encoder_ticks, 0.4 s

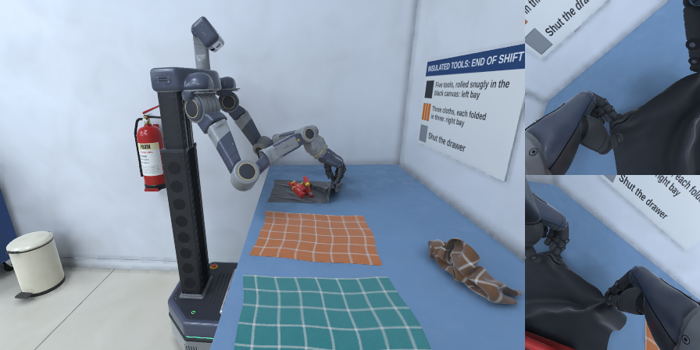R joints 28 42 -61 88 19 -72 36, 580 -94 900, 5 8 -100, 100 6 5, 0, tips 16 48 124, 23 56 127, 4 48 126, -12 47 122, -28 49 110. L joints 14 38 -43 76 13 -68 26, 608 80 864, 2 -7 -100, -100 9 -2, 30, tips 15 -24 124, 21 -70 126, 4 -69 126, -13 -70 121, -27 -72 109. Torso joints 603. Base. Camera 420 -1226 1282, -12 95 -30, 99 11 -4
2370,2529,1349,3055,2259,1226,2462,0,16,48,124,23,56,127,4,48,126,-12,47,122,-28,49,110,2212,2477,1556,2918,2196,1279,2347,30,15,-24,124,21,-70,126,4,-69,126,-13,-70,121,-27,-72,109,603,0,0,2048

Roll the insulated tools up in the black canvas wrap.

2370,2530,1349,3055,2259,1226,2462,0,19,79,109,19,32,117,5,38,120,-12,47,122,-28,49,110,2204,2480,1557,2881,2204,1306,2338,40,15,-19,124,21,-74,125,4,-74,125,-13,-75,121,-27,-77,110,603,0,0,2048
